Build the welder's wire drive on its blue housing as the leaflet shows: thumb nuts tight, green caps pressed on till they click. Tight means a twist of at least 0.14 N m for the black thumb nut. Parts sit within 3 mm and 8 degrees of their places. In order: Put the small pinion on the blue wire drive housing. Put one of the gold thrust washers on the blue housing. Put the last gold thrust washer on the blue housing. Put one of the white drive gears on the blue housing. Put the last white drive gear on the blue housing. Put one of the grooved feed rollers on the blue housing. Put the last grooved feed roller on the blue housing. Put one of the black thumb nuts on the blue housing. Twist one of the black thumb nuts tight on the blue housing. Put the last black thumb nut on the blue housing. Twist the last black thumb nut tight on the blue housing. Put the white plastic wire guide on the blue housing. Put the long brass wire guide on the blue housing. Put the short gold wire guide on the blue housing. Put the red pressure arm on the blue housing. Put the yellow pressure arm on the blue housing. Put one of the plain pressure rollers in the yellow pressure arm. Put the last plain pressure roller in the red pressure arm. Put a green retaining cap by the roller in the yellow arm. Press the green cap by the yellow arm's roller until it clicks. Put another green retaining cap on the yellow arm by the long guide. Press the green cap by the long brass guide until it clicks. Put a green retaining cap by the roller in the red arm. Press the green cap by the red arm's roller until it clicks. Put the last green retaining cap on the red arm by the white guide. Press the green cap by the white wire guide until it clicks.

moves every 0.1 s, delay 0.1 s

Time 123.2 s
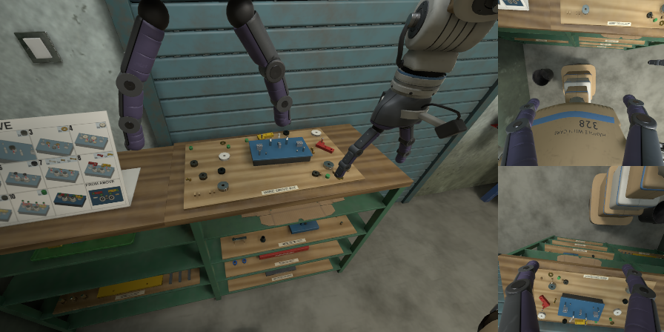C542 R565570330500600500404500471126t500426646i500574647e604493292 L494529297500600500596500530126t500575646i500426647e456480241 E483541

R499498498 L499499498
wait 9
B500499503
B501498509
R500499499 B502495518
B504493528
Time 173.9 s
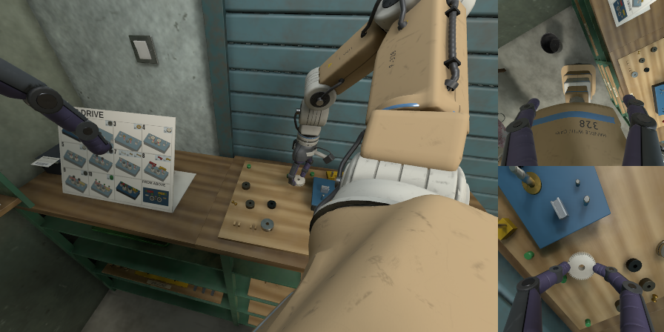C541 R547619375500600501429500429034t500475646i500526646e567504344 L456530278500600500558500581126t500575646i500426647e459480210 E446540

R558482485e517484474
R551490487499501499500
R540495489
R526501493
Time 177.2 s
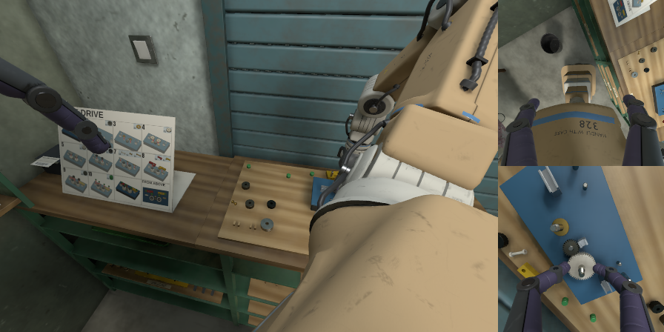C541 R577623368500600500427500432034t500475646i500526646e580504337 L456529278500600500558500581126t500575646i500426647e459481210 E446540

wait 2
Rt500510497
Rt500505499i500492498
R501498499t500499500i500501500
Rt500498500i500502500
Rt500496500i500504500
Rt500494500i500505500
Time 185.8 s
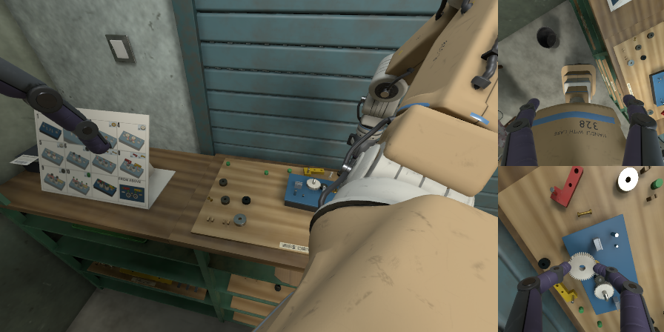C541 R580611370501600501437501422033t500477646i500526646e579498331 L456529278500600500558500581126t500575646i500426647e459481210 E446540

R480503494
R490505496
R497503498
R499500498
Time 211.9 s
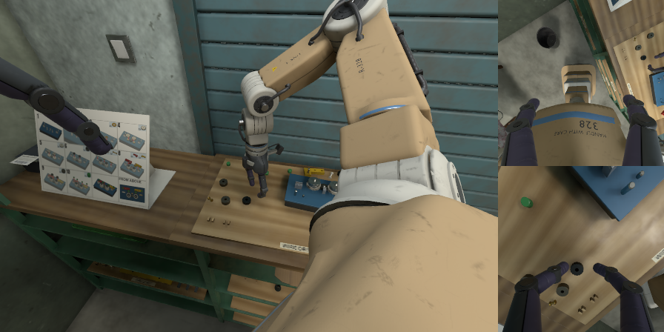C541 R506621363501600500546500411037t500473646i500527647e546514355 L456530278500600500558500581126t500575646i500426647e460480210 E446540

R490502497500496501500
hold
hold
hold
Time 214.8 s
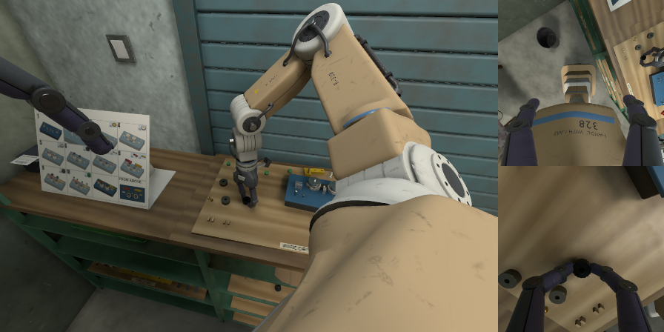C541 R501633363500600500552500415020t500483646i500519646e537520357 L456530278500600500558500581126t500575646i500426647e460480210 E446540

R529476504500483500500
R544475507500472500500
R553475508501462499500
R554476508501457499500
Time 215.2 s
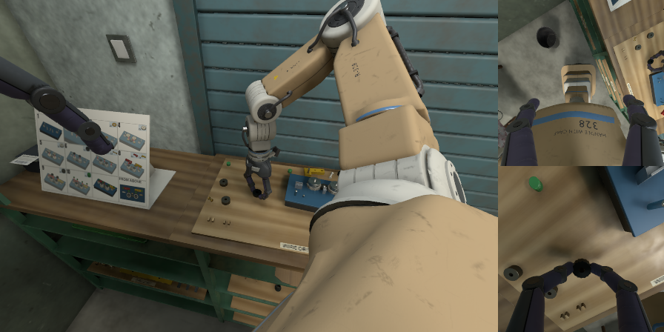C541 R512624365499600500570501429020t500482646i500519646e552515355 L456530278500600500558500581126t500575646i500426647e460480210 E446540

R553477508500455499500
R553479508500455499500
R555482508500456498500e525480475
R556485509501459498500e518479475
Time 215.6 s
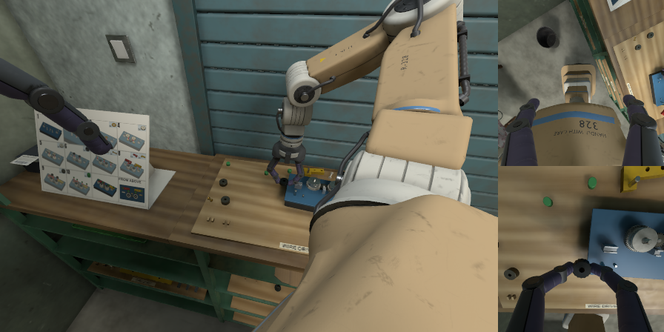C541 R533616369498600500599502483020t500482646i500519646e571511346 L456530278500600500558500581126t500575646i500426647e459480210 E446540

R550490508501467499500e513484480
R540495506500476500500
R525501503500486499500
R513505501500493499500
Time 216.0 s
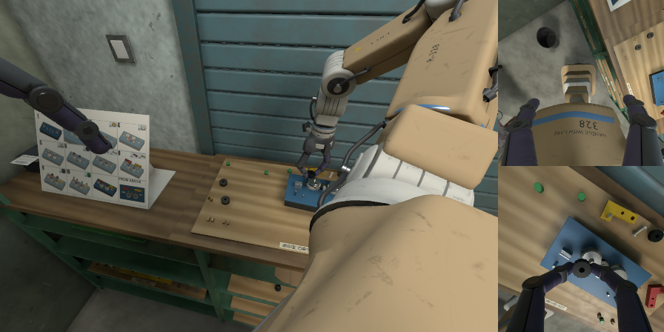C541 R553612372499600500595501531020t500482646i500519646e578504337 L456530278500600500558500581126t500575646i500426647e459481210 E446540

hold
hold
hold
R501499498
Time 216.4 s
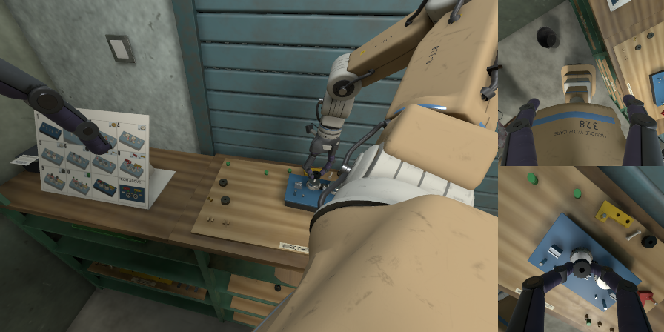C541 R557613373499600500593501537020t500482646i500519646e578504337 L456530278500600500558500581126t500575646i500426647e459480210 E446540

hold
hold
hold
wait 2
R499498498
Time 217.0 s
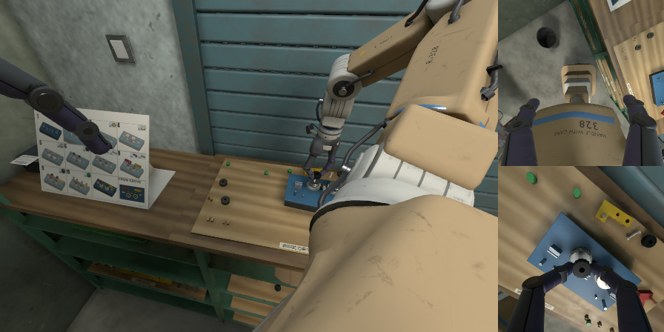C541 R557614373500600500593500537020t500482646i500519646e578504338 L456530278500600500558500581126t500575646i500426647e459480210 E446540

R498499498
R498501499
R499503499
R500503498
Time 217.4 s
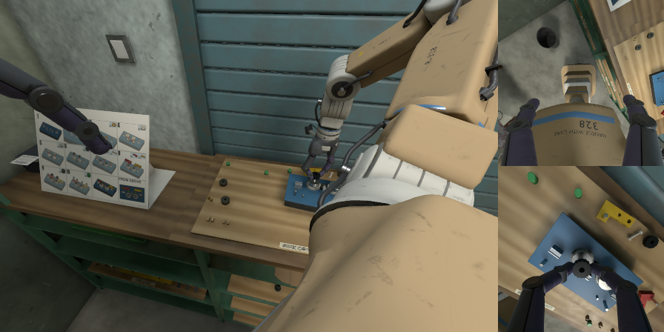C541 R556614373500600500593500537020t500482646i500519646e578505338 L456530278500600500558500581126t500575646i500426647e459480210 E446540

R500503498
hold
hold
hold
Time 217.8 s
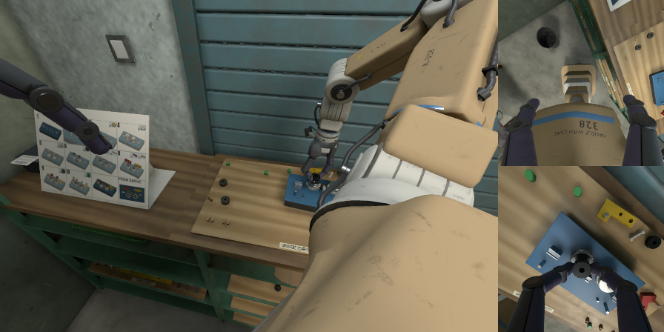C541 R556616373500600500593500537020t500483646i500520646e578506339 L456530278500600500558500581126t500575646i500426647e459480210 E446540

R500498499501510500500
R500499499500532500500
R500499499500550500500
R500499500500558500500
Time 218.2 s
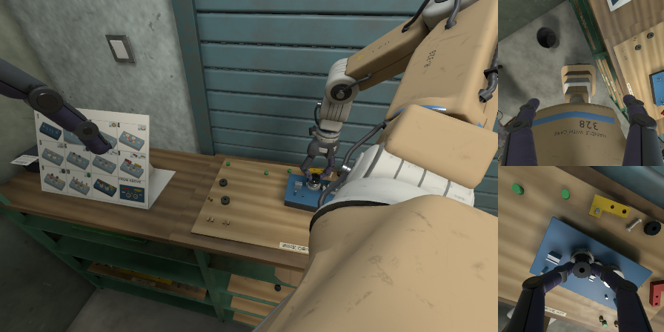C541 R556616373500600500600500509020t500483646i500520646e579507339 L456530278500600500558500581126t500575646i500426647e459481210 E446540

R500500500500559500500
R500499499500559500500
R501499499500559500500
R501499499500559500500
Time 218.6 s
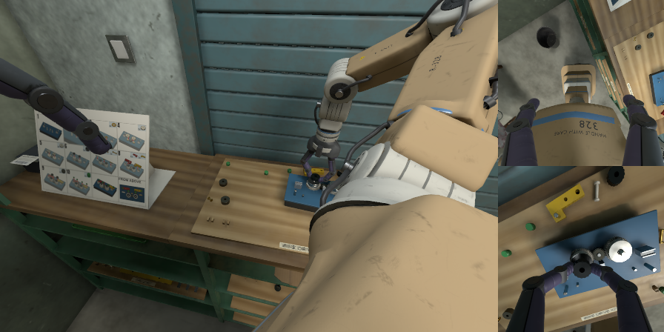C541 R556616373500600500573500432020t500483646i500520646e582510339 L456530278500600500558500581126t500575646i500426647e459481210 E446540

R501499499500559500500
R501499499501559500500
R500499499501559500500
R500499499500559500500
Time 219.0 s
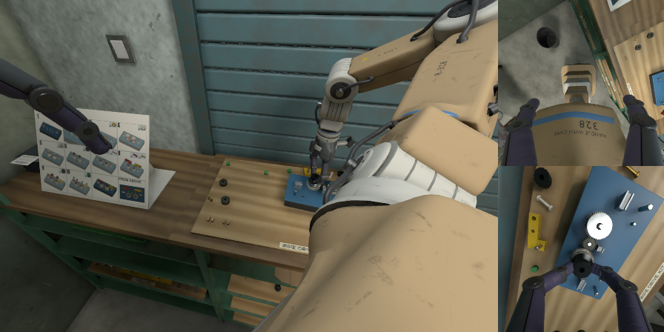C541 R557616373500600500499500400020t500483646i500520646e585513338 L456530278500600500558500581126t500575646i500426647e459481210 E446540

R501499498500559500500
R500499498500559500500
R500499498500559500500
R500500498500558500500
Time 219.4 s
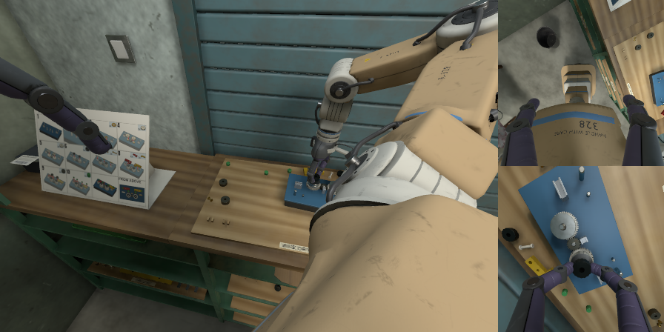C541 R557616373500600500425500434020t500482646i500519646e587516338 L456530278500600500558500581126t500575646i500426647e459481210 E446540

R500499498500559500500
R500499498500558500500
R500499498500558500500
R500499498500559500500
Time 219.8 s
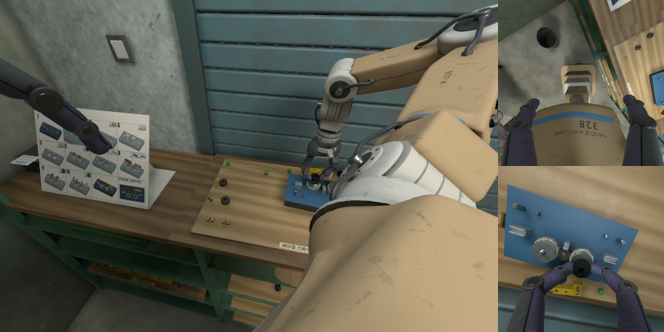C541 R557616373500600500401500511020t500482646i500519646e589519338 L456530278500600500558500581126t500575646i500426647e459481210 E446540

R500500498500560500500
R499499498501559500500
R499499498501558500500
R499499499500558501500
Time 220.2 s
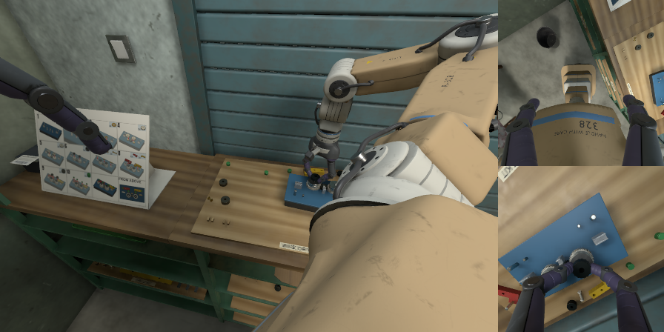C541 R556616373501600500443500582020t500482646i500519646e590521338 L456530278500600500558500581126t500575646i500426647e459481210 E446540

R499499499500548501500
R500499499500527500500
hold
hold
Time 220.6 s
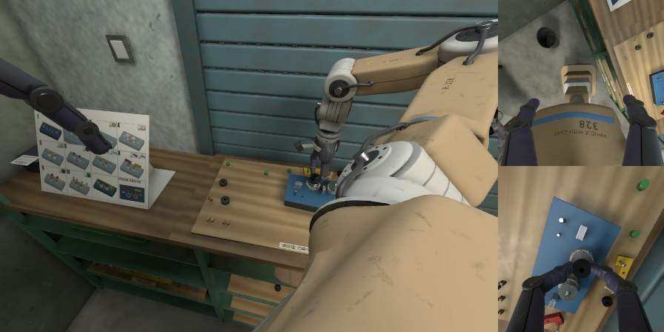C541 R556616373500600500493500600020t500482646i500519646e591523339 L456530278500600500558500581126t500575646i500426647e459481210 E446540

hold
Rt500507498i500490497
Rt500501500i500499500
R500500499t500498500i500502500
Rt500496500i500504500
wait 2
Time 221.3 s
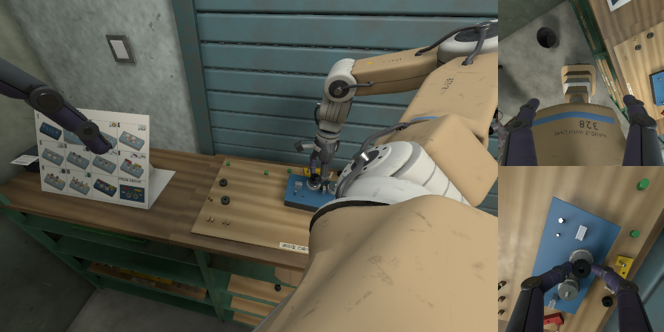C541 R556616373500600500493500600025t500479646i500521646e591523339 L456530278500600500558500581126t500575646i500426647e459481210 E446540

Rt500498500
Rt500498500
R500498499500489500500
R500499499500466500500
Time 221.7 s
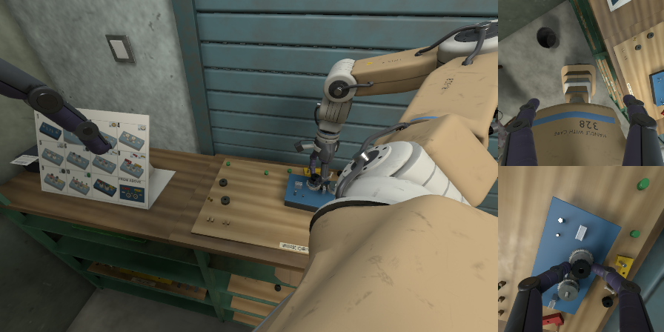C541 R556617373500600500492500600030t500476646i500523646e591523339 L456530278500600500558500581126t500575646i500426647e459480210 E446540

R501499499501446501500
R501499499501439500500
R501498499500438500500
R500498498500438500500
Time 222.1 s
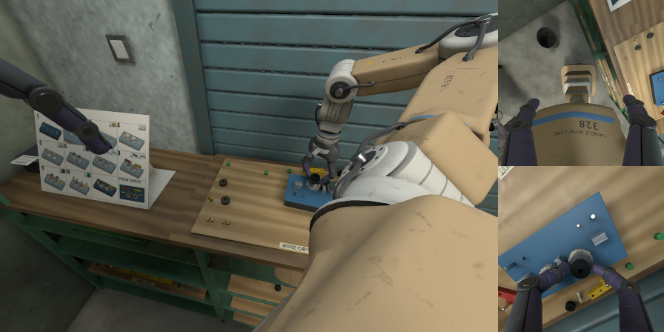C541 R556617373500600501426500568031t500476646i500524646e590521338 L456530278500600500558500581126t500575646i500426647e459480210 E446540

R500498498500437500500
R500498498501437500500
R500498499501438500500
R500498498500438500500
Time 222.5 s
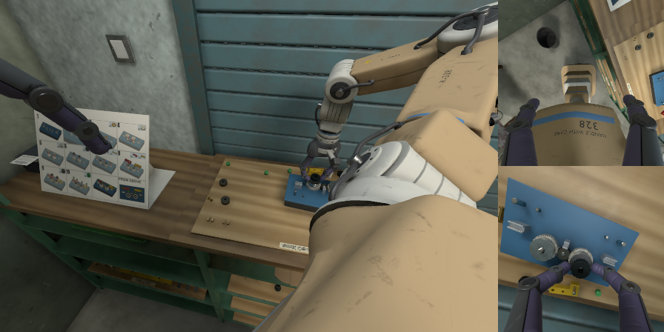C541 R556617373499600500401500485031t500476646i500524646e589518338 L456530278500600500558500581126t500575646i500426647e459480210 E446540

R500499499500437499500
R501498499501436499500
R500498499501437500500
R500498498500437500500
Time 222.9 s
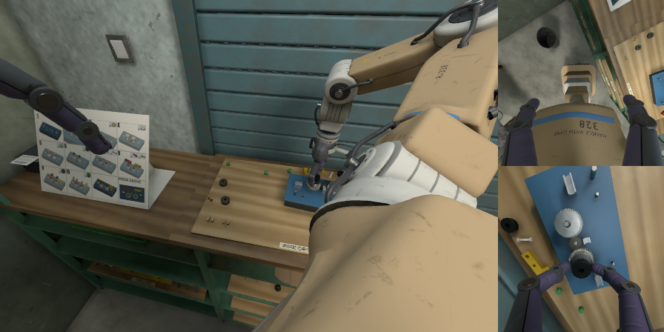C541 R557617373500600500451500413031t500476646i500524646e586515339 L456530278500600500558500581126t500575646i500426647e459480210 E446540

R500498498500438500500
R500498499500439500500
R500498499501438500500
R501498498501437500500
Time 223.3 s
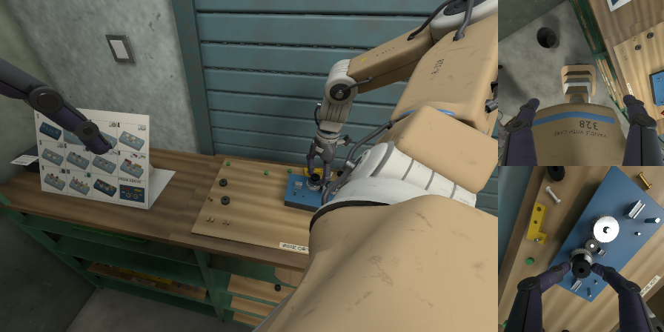C541 R556617373500600500537500407031t500476646i500524646e584512339 L456530278500600500558500581126t500575646i500426647e459480210 E446540

R501498498501438500500
R500498498500438500500
R500498499500437500500
R500498499500438500500
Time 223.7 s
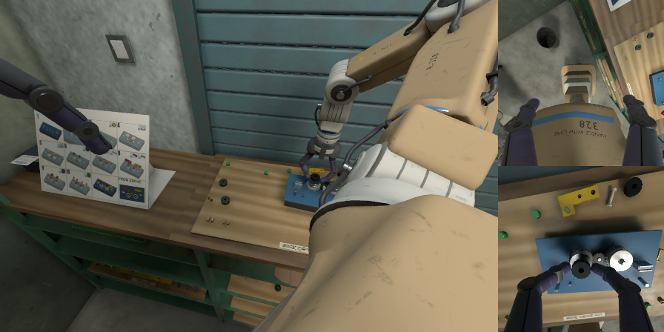C541 R556617373500600500596500471031t500476646i500524646e581508339 L456530278500600500558500581126t500575646i500426647e459480210 E446540

R500499498500437500500t500505500i500495500
R500498498501437500500
R501498499501449500500t500505500
R501498499500472500500t500502499
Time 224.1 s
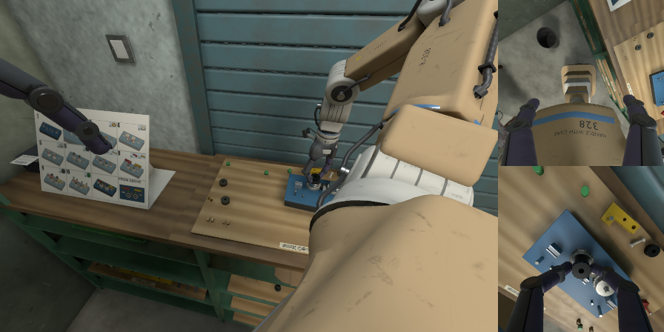C541 R556616373500600500583500556025t500479646i500521647e577505339 L456530278500600500558500581126t500575646i500426647e459480210 E446540

Rt500507498i500491497
Rt500512495i500485494
Rt500514495i500482493
R500498498500511500500t500514494i500482493
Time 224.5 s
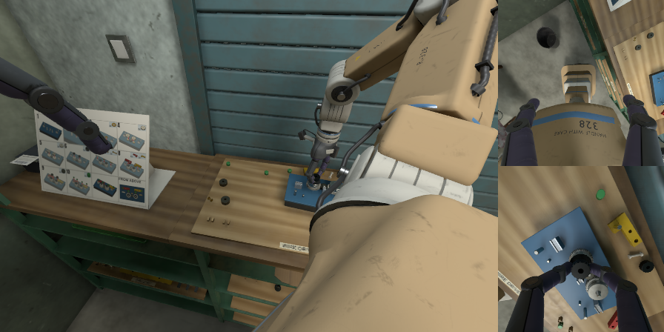C541 R557617373500600500574500567021t500481646i500518646e576504339 L456530278500600500558500581126t500575646i500426647e459480210 E446540

R500498498500534500500t500514495
R500498498500553500500
R500497498501562500500
R500498498500564500500
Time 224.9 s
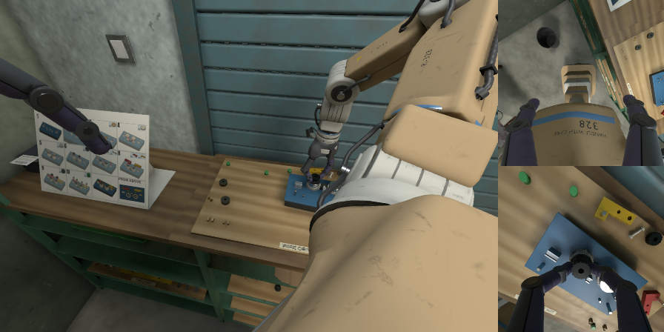C541 R556617373500600500598500521020t500481646i500518646e578506339 L456530278500600500558500581126t500575646i500426647e459480210 E446540

R500498498500563501500
R500498498500563500500
R500498498500563500500
R500498499500563500500
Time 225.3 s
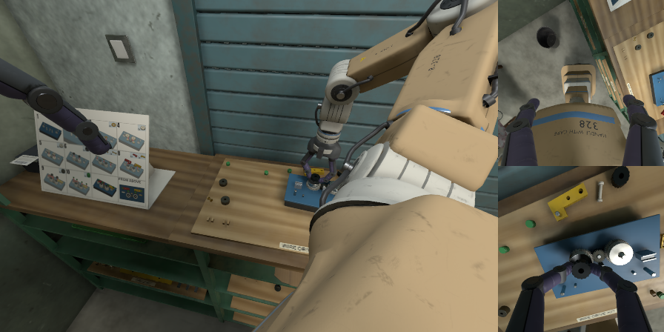C541 R556617373500600500577500436020t500481646i500518646e582509338 L456530278500600500558500581126t500575646i500426647e459480210 E446540

R500498498500563500500
R500498498500563500500
R500498499500562500500
R500498499500562500500
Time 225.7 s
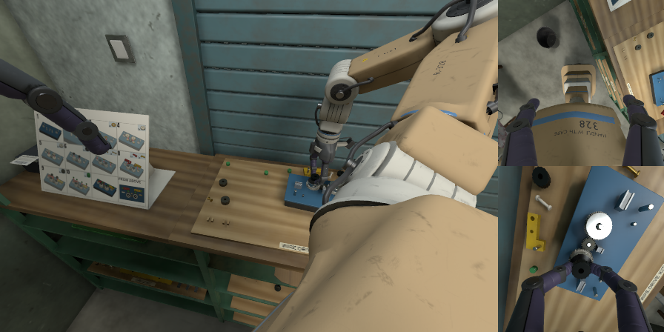C541 R556617373500600500497500400020t500481646i500519646e585512338 L456530278500600500558500581126t500575646i500426647e459480210 E446540

R500498499500562500500
R500498499500563501500
R500498499500563501500
R500498499500562500500
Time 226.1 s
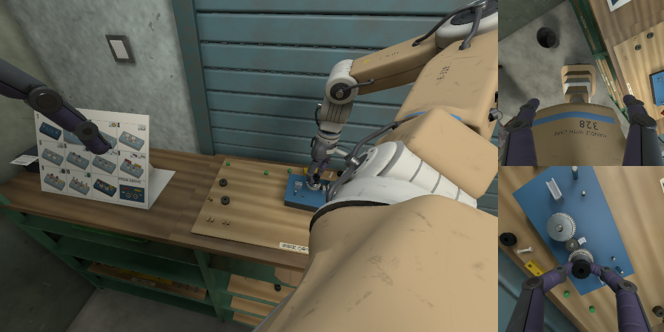C541 R557617373499600500420500439020t500481646i500519646e587516338 L456530278500600500558500581126t500575646i500426647e459480210 E446540

R499498499500563500500
R499498499500562500500
R500498499500562500500
R500498499500563500500
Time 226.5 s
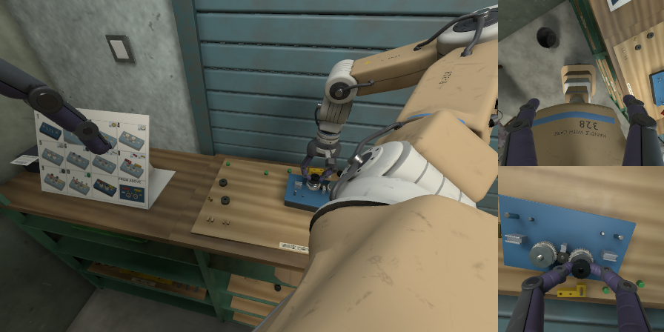C541 R556617373500600500403500525020t500481646i500518646e589519338 L456530278500600500558500581126t500575646i500426647e459481210 E446540

R500498499500562501500
R500498499500564501500t500508498i500490497
R500498499500563500500t500501500i500499500
R500498499500539500500t500498500i500502500
